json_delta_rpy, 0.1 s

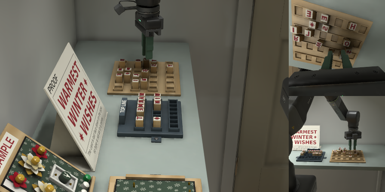R 541 -309 69, 0 1 -100, 34 -94 -1, 23. Base. Camera 501 1077 597, 3 -90 -44, -100 -4 1

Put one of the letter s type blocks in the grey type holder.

{"arm": {"position": {"x": 0.8, "y": -9.9, "z": -3.1}, "rotation": {"roll": -0.1, "pitch": 0.0, "yaw": -1.9}}}
